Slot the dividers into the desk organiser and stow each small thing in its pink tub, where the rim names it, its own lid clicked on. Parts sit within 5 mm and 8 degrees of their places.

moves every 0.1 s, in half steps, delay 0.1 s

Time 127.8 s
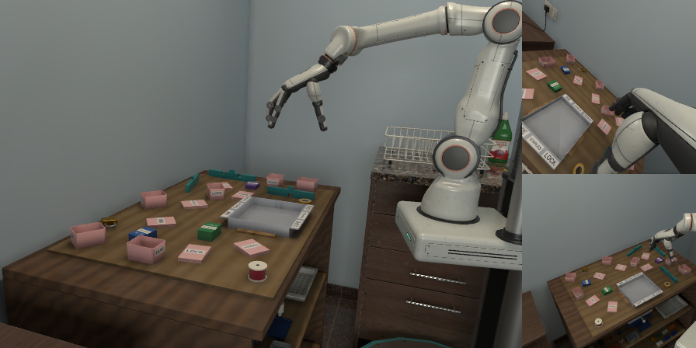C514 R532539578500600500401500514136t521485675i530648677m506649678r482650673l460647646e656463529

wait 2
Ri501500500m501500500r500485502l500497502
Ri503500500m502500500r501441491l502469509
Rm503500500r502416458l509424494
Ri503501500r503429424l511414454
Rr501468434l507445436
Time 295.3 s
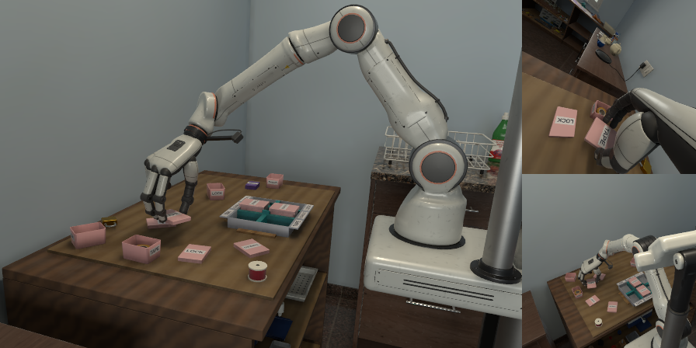C514 R446588498491600498441494419055t521525677i534602678m509601678r486558586l469557578e552475499

R467500415497472502500
R475498432497476502500
R482498456497484502500
R494498482
hold
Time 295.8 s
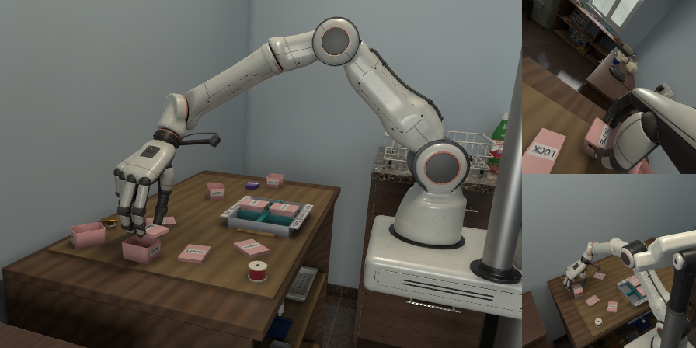C514 R438588478491600495463492408055t521525677i534602678m509601678r486558586l469557578e543482494

R502498503498500501500
R502498503498500501500
hold
hold
hold
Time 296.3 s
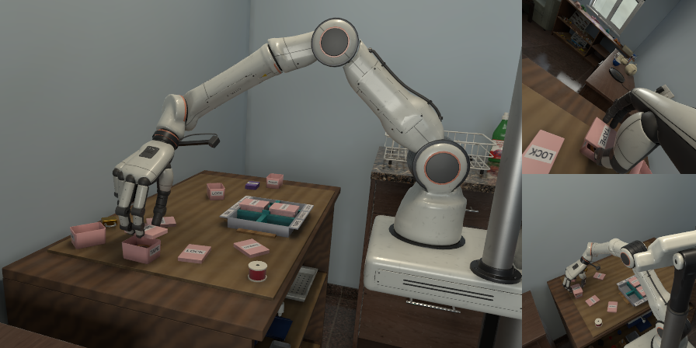C514 R437588477491599494463491408055t521525677i534602678m509601678r486558586l469557578e542482494

hold
R502500503
R504500505
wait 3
R492506506501498504500
R484514512500496510500
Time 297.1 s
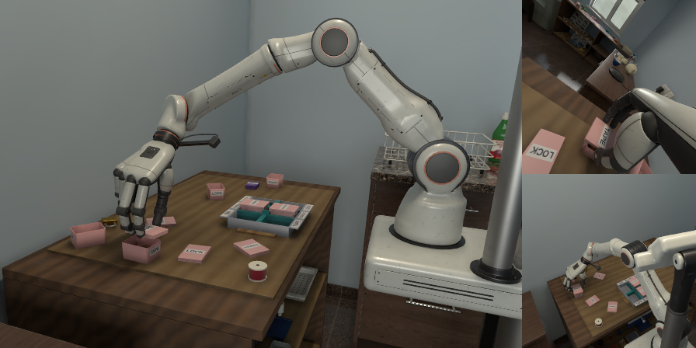C514 R438589478491599494463491408055t521525677i534602678m509601678r486558586l469557578e542482494

R490524510
R496526505
R496518498
R489506495502500499500
R491502494507500492500
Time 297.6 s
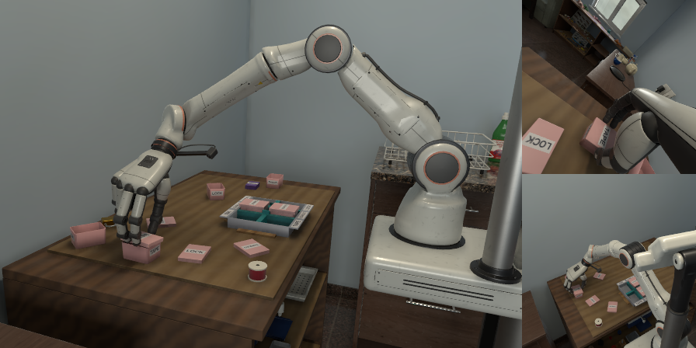C514 R435594479487599494465489407055t521525677i534602678m509601678r486558586l469557578e539486495

R495506496509500486500
R499508498508500487500
R501506502504500492500
hold
hold
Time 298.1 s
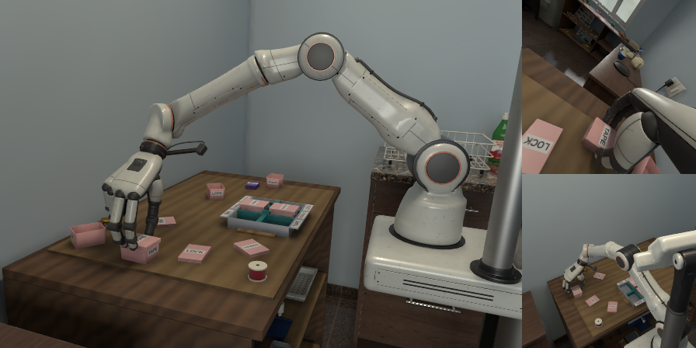C514 R433596478496600499464498407055t521525676i534602678m509601678r486558586l469557578e535490494

R504502502502500496500t501504500i500498500
R502500503504500492500t500501500i500499500m500499500
Rt500499500i500501500m500501500
R504498502t500499500i500502500m500502500
R504498502t500498500i500502500m500502500
